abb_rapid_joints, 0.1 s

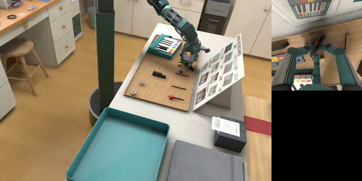R joints 55 19 55 42 -68 91, 367 -297 814, 0 0 -100, -94 -33 0, 25, tips 0 -20 153, 18 10 153, -18 11 153. Torso joints 827. Base. Camera -197 -1381 1575, 17 74 -65, 98 -17 7
MoveAbsJ [55.5,19.3,54.7,42.0,-67.9,90.6], vmax, fine, tool0;
g_MoveTo 24.6;
Set_thumb [0.0,-20.0,152.7];
Set_index [17.8,10.3,153.0];
Set_middle [-18.4,10.6,152.6];
Set_torso [826.9];
Set_base [0.0,0.0,0.0];

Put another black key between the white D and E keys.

g_MoveTo 12.4;
Set_thumb [0.0,-15.2,151.1];
Set_index [11.8,7.1,150.8];
Set_middle [-12.8,7.4,150.5];
Set_base [-0.2,0.0,0.0];
